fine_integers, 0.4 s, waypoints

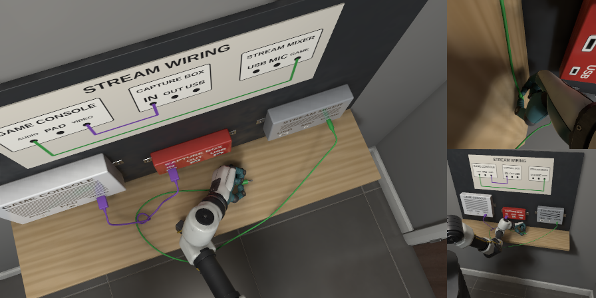R 403 -652 863, -43 -59 -68, 81 -58 0, 1, tips 18 34 106, 18 56 108, 7 44 67, -10 40 59, -21 40 54. Base. Camera 272 -418 2037, 19 -22 -96, -76 -65 0
40276,-65165,86278,23020,11818,-10023,113,1757,3400,10635,1843,5649,10833,657,4375,6701,-967,4014,5928,-2123,3989,5355,0,0,0

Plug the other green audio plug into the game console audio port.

40150,-65176,86128,23020,11822,-10044,0,1787,4131,10283,2042,4848,10335,658,4377,6358,-974,4068,5814,-2120,4086,5182,4,44,6
